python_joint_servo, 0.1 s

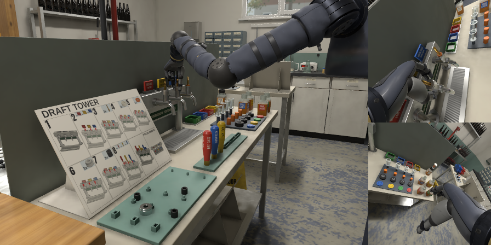R joints 110 94 -88 129 -99 78 -144, 419 -379 1226, 0 0 -100, 100 0 0, 96, tips 15 -12 123, 21 106 124, 4 106 125, -13 107 122, -28 104 102. L joints 49 36 -28 79 54 -75 -7, 658 286 1065, -1 -1 -100, -91 42 0, 36, tips 17 -20 124, 23 -70 125, 6 -72 125, -9 -41 59, -22 -41 53. Torso joints 823. Base. Camera -283 1059 1233, 73 -63 -26, -65 -76 0
right.servo_j([1.914, 1.636, -1.534, 2.245, -1.722, 1.353, -2.516])
right.gripper.move(0.096)
right.move_thumb(0.015, -0.012, 0.123)
right.move_index(0.021, 0.106, 0.124)
right.move_middle(0.004, 0.106, 0.125)
right.move_ring(-0.013, 0.107, 0.122)
right.move_little(-0.028, 0.104, 0.102)
left.servo_j([0.852, 0.635, -0.495, 1.384, 0.948, -1.313, -0.131])
left.gripper.move(0.036)
left.move_thumb(0.017, -0.020, 0.124)
left.move_index(0.023, -0.070, 0.125)
left.move_middle(0.006, -0.072, 0.125)
left.move_ring(-0.009, -0.041, 0.059)
left.move_little(-0.022, -0.041, 0.053)
torso.move(0.823)
base.move(0.000, 0.000, 0.000)

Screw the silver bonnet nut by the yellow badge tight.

right.servo_j([1.913, 1.631, -1.535, 2.244, -1.725, 1.352, -2.511])
left.servo_j([0.817, 0.597, -0.513, 1.508, 0.595, -1.406, 0.427])
left.gripper.move(0.038)
left.move_thumb(0.015, -0.020, 0.125)
left.move_index(0.023, -0.073, 0.126)
left.move_middle(0.006, -0.073, 0.125)
left.move_ring(-0.009, -0.039, 0.063)
left.move_little(-0.022, -0.041, 0.056)
